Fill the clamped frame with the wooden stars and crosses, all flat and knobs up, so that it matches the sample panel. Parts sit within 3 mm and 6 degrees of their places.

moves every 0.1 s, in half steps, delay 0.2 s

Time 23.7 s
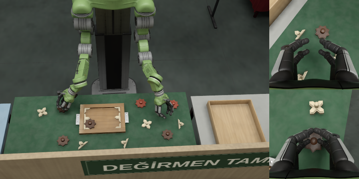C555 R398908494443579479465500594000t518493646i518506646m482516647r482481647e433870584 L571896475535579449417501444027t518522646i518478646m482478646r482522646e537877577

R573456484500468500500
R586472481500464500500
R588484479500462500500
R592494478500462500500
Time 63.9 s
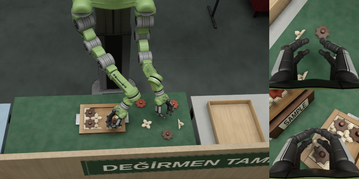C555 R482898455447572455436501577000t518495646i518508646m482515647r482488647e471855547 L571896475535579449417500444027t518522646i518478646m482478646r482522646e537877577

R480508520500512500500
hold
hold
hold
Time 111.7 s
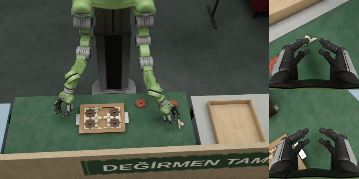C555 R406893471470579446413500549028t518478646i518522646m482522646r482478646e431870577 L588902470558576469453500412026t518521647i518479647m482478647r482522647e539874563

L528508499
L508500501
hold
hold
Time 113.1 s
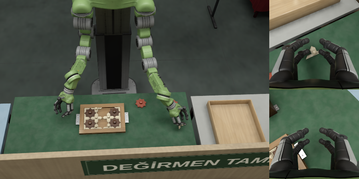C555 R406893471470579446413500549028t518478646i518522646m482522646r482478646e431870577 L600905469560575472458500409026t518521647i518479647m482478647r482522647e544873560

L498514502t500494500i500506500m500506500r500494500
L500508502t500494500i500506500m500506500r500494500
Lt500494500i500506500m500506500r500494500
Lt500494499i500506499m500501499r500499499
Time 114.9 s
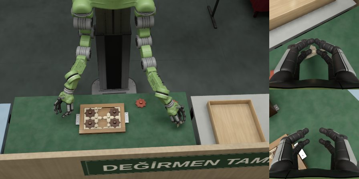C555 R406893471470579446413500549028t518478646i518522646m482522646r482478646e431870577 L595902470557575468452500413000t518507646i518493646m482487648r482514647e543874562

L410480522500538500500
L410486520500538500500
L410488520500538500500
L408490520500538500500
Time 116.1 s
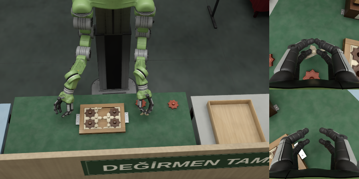C555 R406893471470579446413500549028t518478646i518522646m482522646r482478646e431870577 L537894480517575436403500474000t518507646i518493646m482487648r482514647e531882588

L396504525500538502500
L396506525500538502500
L394508525500536502500
L394508525500536502500
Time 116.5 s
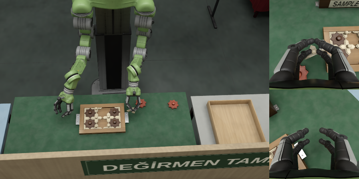C555 R406893471470579446413500549028t518478646i518522646m482522646r482478646e431870577 L515895484500575434400501501000t518507646i518493646m482487648r482514647e529884592

L394510525500534500500
L396510525500530500500
L400512525500524502500
L418512521500516502500
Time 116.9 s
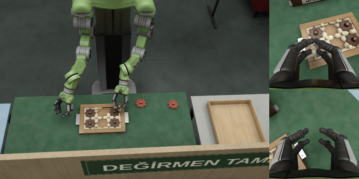C555 R406893471470579446413500549028t518478646i518522646m482522646r482478646e431870577 L492897488484575436403501525000t518507646i518493646m482487648r482514647e526884594

L437510517500510502500
L467506510
L490502505
hold
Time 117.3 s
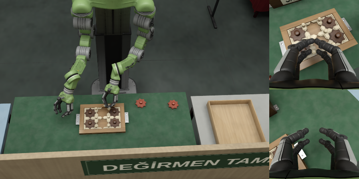C555 R406893471470579446413500549028t518478646i518522646m482522646r482478646e431870577 L476899492477575438406501535000t518507646i518493646m482487648r482514647e523885593

L502498502
hold
hold
hold
L502498502
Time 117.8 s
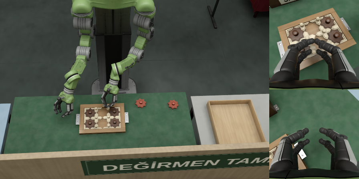C555 R406893471470579446413500549028t518478646i518522646m482522646r482478646e431870577 L476900492477575438407500535000t518507646i518493646m482487648r482514647e523885593

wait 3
L502514502
L502528502
L502530502
L502522502
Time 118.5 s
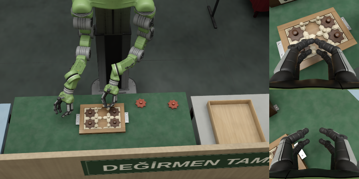C555 R406893471470579446413500549028t518478646i518522646m482522646r482478646e431870577 L476902492477575438407500535000t518507646i518493646m482487648r482514647e523885593

L502518504500502500500
L502514504
L502510502
L502508502
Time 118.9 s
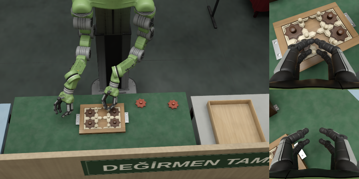C555 R406893471470579446413500549028t518478646i518522646m482522646r482478646e431870577 L476906492476575439407500536000t518507646i518493646m482487648r482514647e524887594

hold
L500500502
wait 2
Lt500500499i500501499m500507497r500494497
Lt500507501i500493501m500499499r500501499
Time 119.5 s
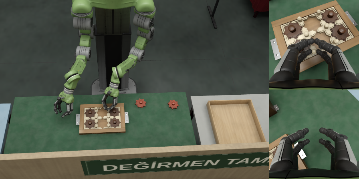C555 R406893471470579446413500549028t518478646i518522646m482522646r482478646e431870577 L476908492476575439407500536000t518507646i518493646m482487648r482514647e524887595

Lt500515501i500485501m500491499r500509500
Lt500517501i500483501m500489500r500511500
Lm500490500r500511500
Li500493500m500491500r500510500
Lm500493500r500507500
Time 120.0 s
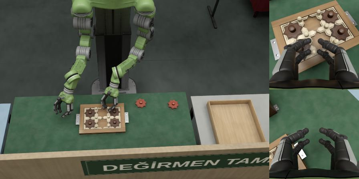C555 R406893471470579446413500549028t518478646i518522646m482522646r482478646e431870577 L476908492476575439407500536023t518520647i518482647m482481646r482519646e524887595

Lr500505500
L502492502
L502478502r500500501
L515464504500496500500m500501500r500497500
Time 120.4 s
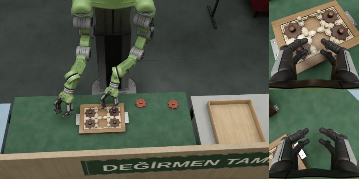C555 R406893471470579446413500549028t518478646i518522646m482522646r482478646e431870577 L476908492476575439407500536035t518525647i518475647m482473646r482528646e524887595

L537456510500488500500m500503500r500496500
L566462517502478500500
L589474523502470500500
L605488525504464500500
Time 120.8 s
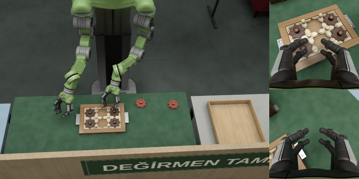C555 R406893471470579446413500549028t518478646i518522646m482522646r482478646e431870577 L479902493478575438406500533035t518525647i518475647m482473646r482527647e524886595

L609498527504464498500
L609504527504466498500
L609508527504466498500
L609514527504468500500
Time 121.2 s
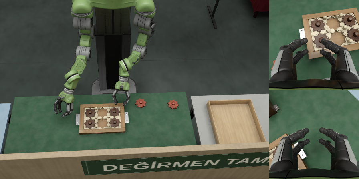C555 R406893471470579446413500549028t518478646i518522646m482522646r482478646e431870577 L500899498493577436401499511035t518525647i518475647m482475646r482525647e529886602

L607520527502472500500
L595524524502478498500
L575524520502484498500
L546518513
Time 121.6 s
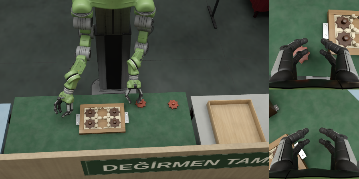C555 R406893471470579446413500549028t518478646i518522646m482522646r482478646e431870577 L522902504506578438401499490035t518525647i518475647m482475646r482525647e532886611

L521510508
L506502503500498498500
hold
hold
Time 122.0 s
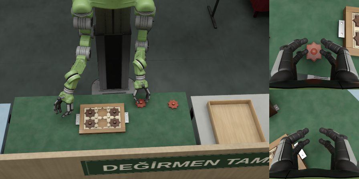C555 R406893471470579446413500549028t518478646i518522646m482522646r482478646e431870577 L533905506510579439401500483035t518525647i518475647m482475646r482525647e532887615

L498510500t500494500i500505500m500505500r500495500
L498520500
L500522502t500494500i500505500r500495500
L500516502t500494500i500505500m500505500r500495500
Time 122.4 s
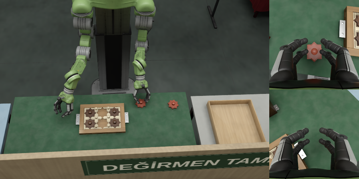C555 R406893471470579446413500549028t518478646i518522646m482522646r482478646e431870577 L533906506511578439402500482033t518524647i518475647m482476646r482525647e532887615

L500510502t500494500i500505500r500495500
Lt500494500i500505500m500505500r500495500
Lt500494500i500505500m500500501r500499500
Lt500494500i500505500m500499500r500500499
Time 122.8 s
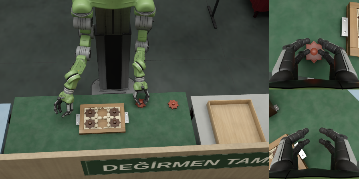C555 R406893471470579446413500549028t518478646i518522646m482522646r482478646e431870577 L533910506511578439402500482018t518516647i518482647m482481647r482519647e532888616

Lt500494500i500505500m500500499
Lt500494500i500505500
Li500505500
Li500505500r500501500
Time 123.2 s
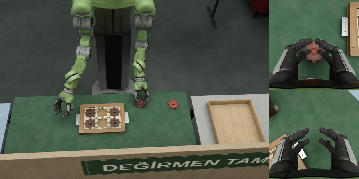C555 R406893471470579446413500549028t518478646i518522646m482522646r482478646e431870577 L533910506511578439402500482005t518508647i518488647m482481647r482519646e532888616

Li500506500
Lt500496498i500504498m500504499r500497499
Lt500495498i500505497m500505499r500495499
L500498502
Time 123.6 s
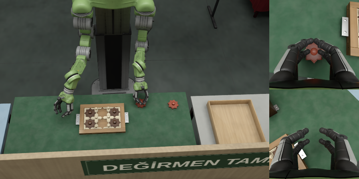C555 R406893471470579446413500549028t518478646i518522646m482522646r482478646e431870577 L533910506511578439402500482000t518505647i518491647m482481646r482519646e532888616

L500490502t500495498
L498478500
L485460496
L467446491500502500500
L438446482500504500500t500497498i500505498
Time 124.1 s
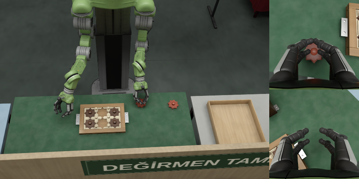C555 R406893471470579446413500549028t518478646i518522646m482522646r482478646e431870577 L533908506511578439402500482000t518504647i518491647m482482646r482518646e532888616

L411456473500508500500
L396470467500508500500
L392480467500508502500
L390490467500508502500
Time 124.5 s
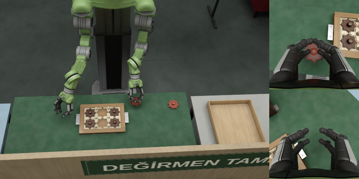C555 R406893471470579446413500549028t518478646i518522646m482522646r482478646e431870577 L521898502510578439401501485000t518504646i518491647m482482646r482518646e531885607

L390494467498508502500i500504498
L390500469498508502500
L392506469500508502500
L394510467500508500500
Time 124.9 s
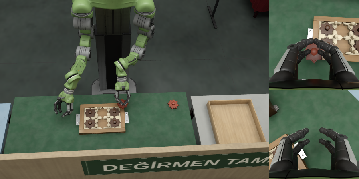C555 R406893471470579446413500549028t518478646i518522646m482522646r482478646e431870577 L498896494507579438401501490000t518504646i518491647m482482646r482518646e524883594

L398512469498508500500t500497499
L415514475498506502500
L438512482t500498499
L469506491
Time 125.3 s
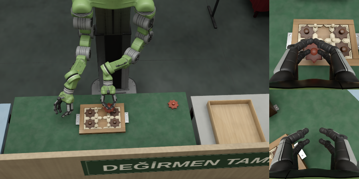C555 R406893471470579446413500549028t518478646i518522646m482522646r482478646e431870577 L476898487504579438400501495000t518504646i518491646m482482646r482518646e513880584

L492502499
hold
hold
hold
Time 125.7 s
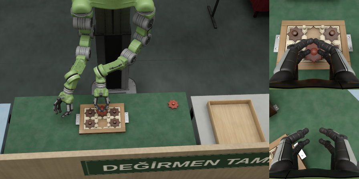C555 R406893471470579446413500549028t518478646i518522646m482522646r482478646e431870577 L467899484503578438400501496000t518504646i518491646m482482646r482518646e509878580

hold
L502514500
L502528502500498500500
L502530502
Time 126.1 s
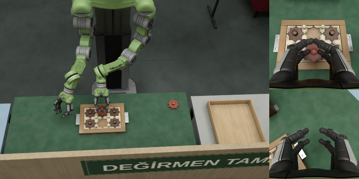C555 R406893471470579446413500549028t518478646i518522646m482522646r482478646e431870577 L467900484503578438400500496000t518504646i518491646m482482646r482518646e509879580

L502520502
L502516502
L502514504
L502512504
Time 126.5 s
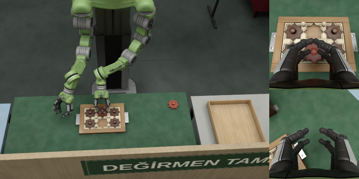C555 R406893471470579446413500549028t518478646i518522646m482522646r482478646e431870577 L467905484503578438400500495000t518504646i518491646m482482646r482518646e510880581

L502508502
hold
hold
hold
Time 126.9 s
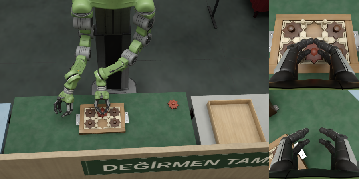C555 R406893471470579446413500549028t518478646i518522646m482522646r482478646e431870577 L467908484503578438400500495000t518504646i518491646m482482646r482518646e510881582

Lt500500499i500501499m500503499r500497499
Lt500509500i500493500m500499500r500501500
Lt500519500i500484500m500494500r500505500
Lt500520500i500483500m500493500r500507500
Li500488500m500493500r500507500
Lt500505500m500495500
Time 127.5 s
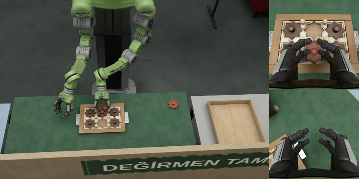C555 R406893471470579446413500549028t518478646i518522646m482522646r482478646e431870577 L467908484503578438400500495019t518518646i518482646m482479646r482521646e510881582

L500500502m500496501r500504501
Li500500501
L502492502r500502501
L502478502t500499500i500501500
L514464503m500501500r500499500
